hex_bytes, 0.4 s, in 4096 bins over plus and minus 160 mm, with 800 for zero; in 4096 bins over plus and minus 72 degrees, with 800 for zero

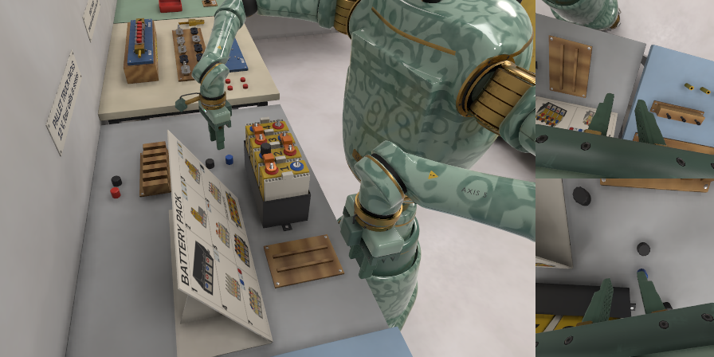R -139 650 861, -1 100 0, -50 0 87, 36. L 168 557 388, 0 100 0, 24 0 -97, 32. Base. Camera 772, 1 68 74, 100 -1 0

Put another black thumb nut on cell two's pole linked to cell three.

88F9D7A877FE7FB5B4AC3800800800800800800B5C800800800
